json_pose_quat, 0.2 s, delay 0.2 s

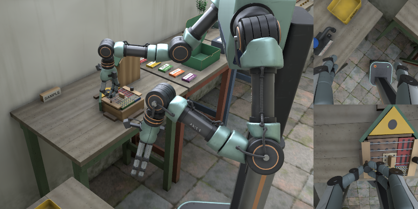R 581 -201 977, -1 0 -100, -59 -81 1, 7, tips 0 -12 144, 12 13 146, -12 11 146. L 386 314 1079, 25 0 -97, 0 -100 0, 126, tips 0 75 145, 12 -74 147, -12 -74 147. Base. Camera 309 1081 1801, 3 -83 -56, -100 -6 3
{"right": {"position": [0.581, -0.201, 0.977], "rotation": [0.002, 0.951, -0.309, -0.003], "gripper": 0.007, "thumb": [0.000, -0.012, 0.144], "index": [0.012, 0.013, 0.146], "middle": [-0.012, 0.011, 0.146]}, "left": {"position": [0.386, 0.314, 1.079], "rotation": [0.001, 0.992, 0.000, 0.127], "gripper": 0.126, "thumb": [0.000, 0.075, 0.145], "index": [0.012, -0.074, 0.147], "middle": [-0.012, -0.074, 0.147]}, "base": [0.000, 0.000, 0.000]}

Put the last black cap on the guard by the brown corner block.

{"right": {"position": [0.582, -0.200, 0.968], "rotation": [0.000, 0.951, -0.309, -0.001], "gripper": 0.000, "thumb": [0.000, 0.004, 0.136], "index": [0.012, -0.001, 0.140], "middle": [-0.012, -0.002, 0.140]}, "left": {"position": [0.386, 0.313, 1.079], "rotation": [0.000, 0.992, 0.000, 0.127]}}
